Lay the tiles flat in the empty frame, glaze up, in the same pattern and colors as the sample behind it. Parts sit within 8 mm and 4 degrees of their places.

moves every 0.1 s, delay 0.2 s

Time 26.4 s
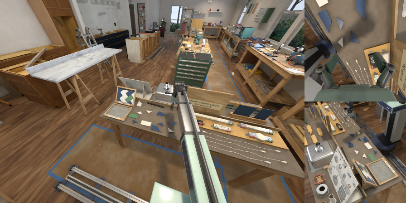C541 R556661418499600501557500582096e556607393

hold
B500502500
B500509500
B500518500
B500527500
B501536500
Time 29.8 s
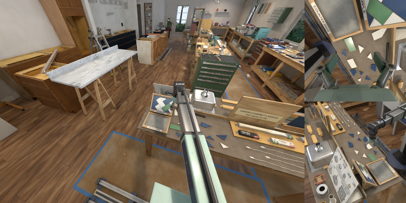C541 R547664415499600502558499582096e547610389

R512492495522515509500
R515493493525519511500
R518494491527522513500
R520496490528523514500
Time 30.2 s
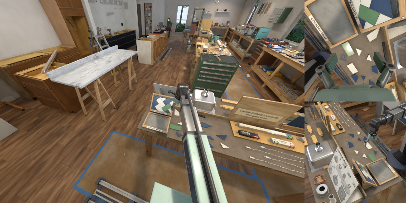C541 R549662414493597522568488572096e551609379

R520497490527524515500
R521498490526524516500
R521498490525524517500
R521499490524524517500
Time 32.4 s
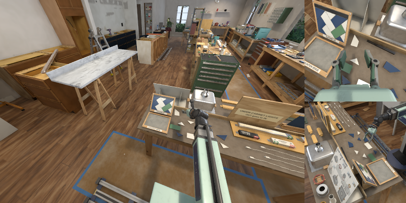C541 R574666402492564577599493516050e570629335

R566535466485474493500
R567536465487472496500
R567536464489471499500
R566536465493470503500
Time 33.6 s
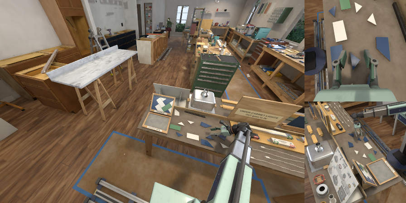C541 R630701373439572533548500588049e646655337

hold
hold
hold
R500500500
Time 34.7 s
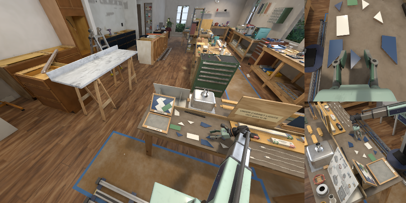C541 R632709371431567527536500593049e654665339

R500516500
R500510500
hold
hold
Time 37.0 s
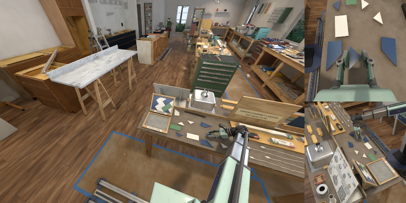C541 R630710372433568529537497593035e650665339

R424493518500500499500
R421498518
R421500519499499500500
R421500519
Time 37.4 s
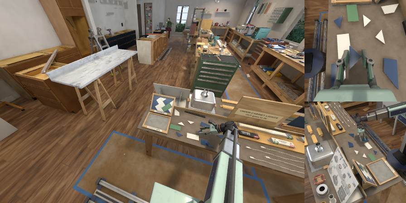C541 R606703378436571531538495592035e630658341

R421500519499498501500
R421500519
R421500519500498501500
R421500519500498501500
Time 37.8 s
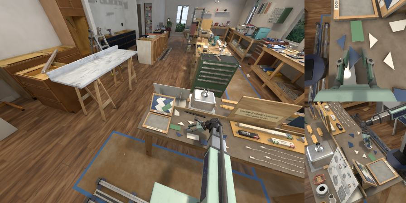C541 R580703384436571529537496593035e607657346

R421500519500498501500
R421501519500498501500
R421501519500498501500
R420500519500498502500
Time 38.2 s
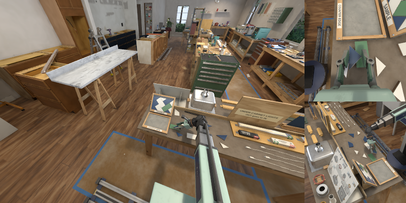C541 R554704391435571527535496594035e586657352

R420500519500498502500
R420500519500498502500
R421500520500498502500
R422501520500499503500
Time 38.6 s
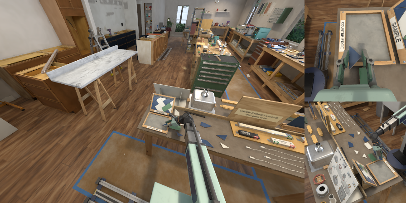C541 R528704397433570525533497594035e565658358

R424502519500499503500
R432504517500500503500
R442506515
R457508511499500502500
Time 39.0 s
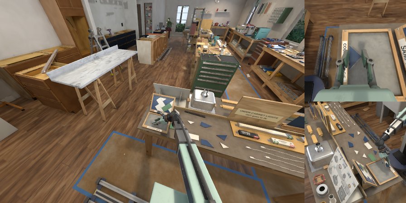C541 R502704403431568524532498595035e544659364

R471510507
R485508504499501501500
hold
hold
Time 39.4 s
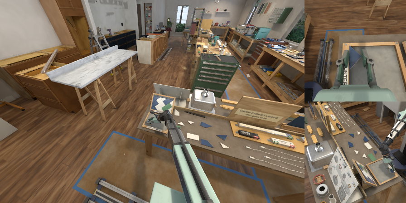C541 R489707406430567524532499595035e531662369

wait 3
R500500500
hold
hold
R501505500499499500500
R501509500
R502511501
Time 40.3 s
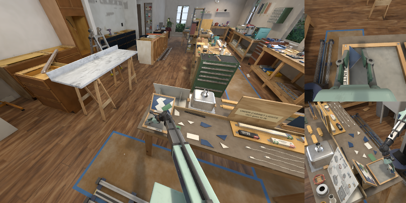C541 R487708407430567524533500595035e530663369

R501510501
R501508500
R500508500
R499507499
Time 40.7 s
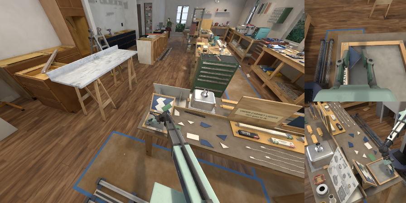C541 R488711407430567523532501595035e530666370

R498505498
R498503498
hold
hold
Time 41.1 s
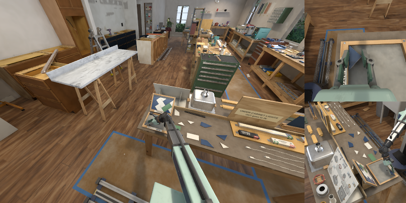C541 R488713406430567523532501595035e530668370

hold
R499500500500499501510
R499500500500499501509
hold
R500500500500500500500
hold
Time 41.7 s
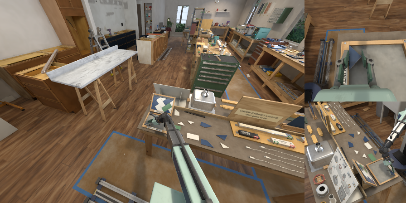C541 R487713406429567523531501595035e530668370

hold
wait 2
R501493500501501500500
R503484500502501500500
R512472500504503500500
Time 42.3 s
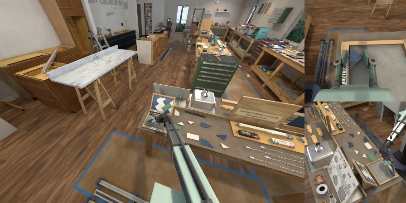C541 R487713406429567523531501595044e530668370

R523464501505505501500
R541463506505509501500
R557467511504512501500
R570477517502514501500
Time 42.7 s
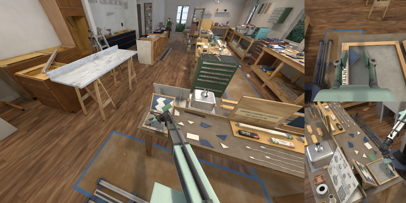C541 R489708406430566526533498594044e533662367

R576486521501515501500
R578493524500516501500
R578496526500516500500
R578498529500515500500
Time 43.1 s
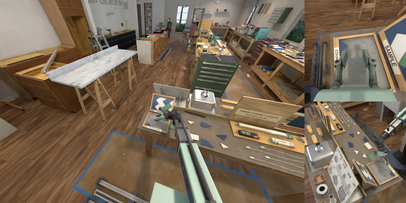C541 R511697411434564539547495588044e548656365

R577500532500515500500
R574502536500514501500
R569504538500513501500
R563508540500511501500
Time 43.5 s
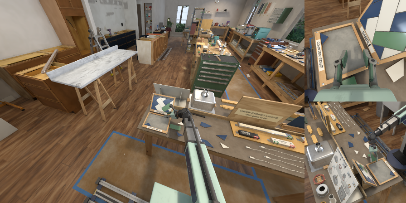C541 R536696420441564549561496579044e566655368

R556512541499509500500
R546517541498507500500
R536520538498506501500
R524521529498504501500
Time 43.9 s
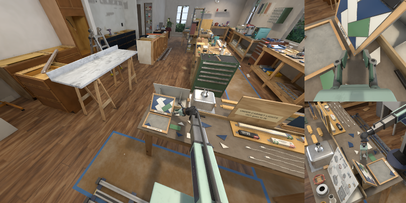C541 R558698433447563557571497570044e582657377

R515519518498503501500
R507513509
hold
R500503501
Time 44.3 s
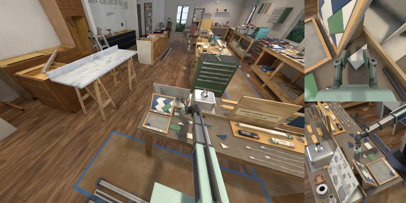C541 R568705443449564558575499566044e589663387

hold
hold
R500500500
hold
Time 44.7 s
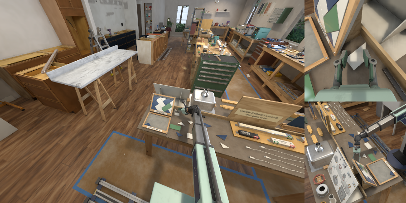C541 R568707444450564558575500566044e590664388

hold
R500507500500500500460
R500513500500500500460
R501519500500500500460
R501520500
R501518499500500500471
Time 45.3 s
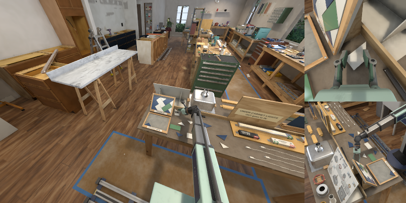C541 R568709444450564558575500566038e590666388

R500515499
R500511496
R501507492
R501504487
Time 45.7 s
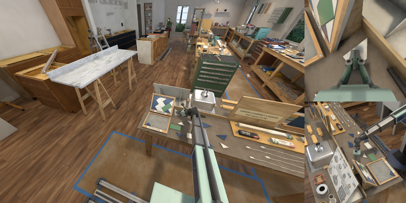C541 R568715444449564558575500566000e590671388

R501502484
R501502483
R501502482
R501502481
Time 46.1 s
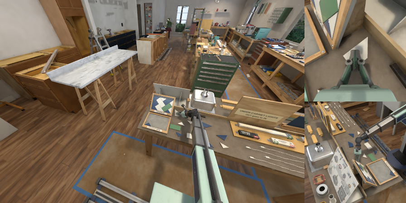C541 R569716441449564558575500566000e590672385

R501502481
R501502481
R501502481
R501502481
